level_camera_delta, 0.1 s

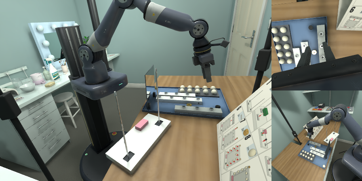R 303 263 612, 22 97 -4, -13 -1 -99, 35. Base. Camera 454, -5 43 90, 99 12 0

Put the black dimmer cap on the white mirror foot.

R534538502501511497500 B500500500
